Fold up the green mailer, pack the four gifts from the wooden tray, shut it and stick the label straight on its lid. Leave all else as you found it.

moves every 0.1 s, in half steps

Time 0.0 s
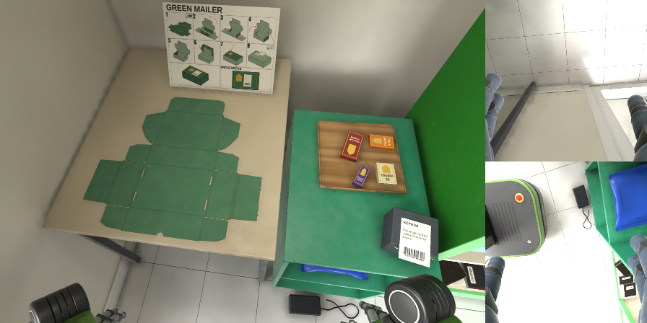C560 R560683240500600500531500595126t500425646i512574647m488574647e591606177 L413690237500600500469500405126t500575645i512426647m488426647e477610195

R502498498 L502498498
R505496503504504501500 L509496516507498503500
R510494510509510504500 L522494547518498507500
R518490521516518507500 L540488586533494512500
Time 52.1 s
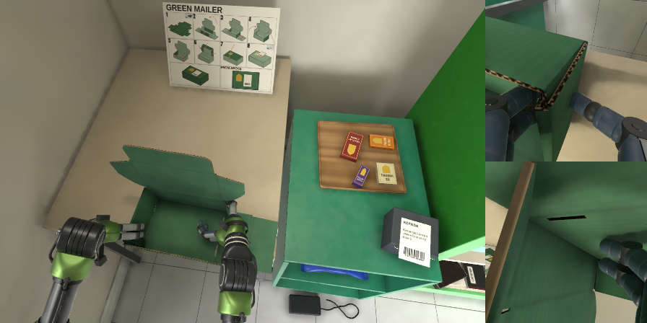C560 R470706322444556562441525424077t500448645i512542645m488542646e484679188 L414704310538588530408533519011t500511641i512483645m488482646e382676213

Lt500485494m500525487
L500502502500500500500
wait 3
Lt500490496i500511496m500519491
Lt500497499i500503499m500506498
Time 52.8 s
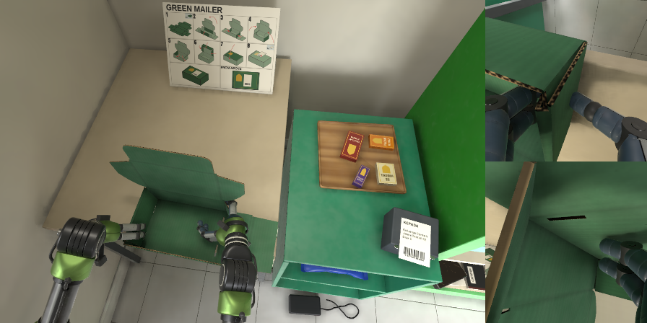C560 R470706322444556562441525424077t500448645i512542645m488542646e484679188 L414704310537588530408533520011t500511641i512482645m488482646e382676213

Lt500501500i500499500m500499500
Lt500502500i500498500m500498500
hold
Li500501499
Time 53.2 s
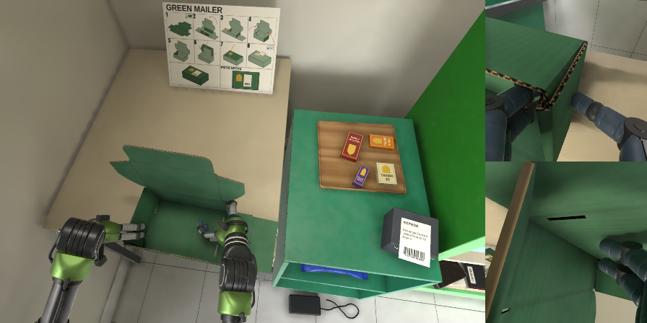C560 R470706322444556562441525424077t500448645i512542645m488542646e484679188 L414704310538588530408533519018t500513641i512478646m488478647e382676213

L503504504498500502500m500502499
L507506507500498512500i500503499m500503499
L514510507503498526500
L518514511507500537500i500504499m500503499
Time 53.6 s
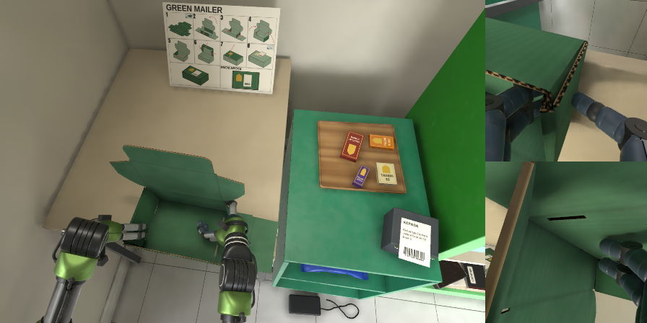C560 R470706322444556562441525424077t500448645i512542645m488542646e484679188 L414704310533589531406528519018t500514641i512479645m488478647e383676213

L521518512509500545500t500499500m500503499
L521518514507500547500
L521518512507500544500t500502502i500502500m500504499
L516514509504500530500t500490498i500509498m500511497
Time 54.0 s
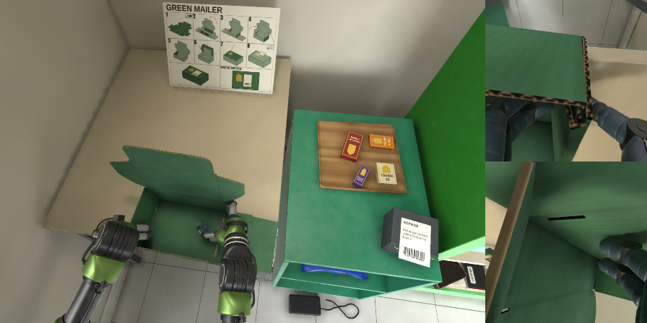C560 R470706322444556562441525424077t500448645i512542645m488542646e483679188 L416706311509593535402502519020t500518642i512480645m488481646e388674216

L510510508503502516500t500478490i500517494m500518493
L503508505t500473487i500517494m500517494
L501506506t500473486i500514495m500514495
L503504505500500498500t500475487i500509497
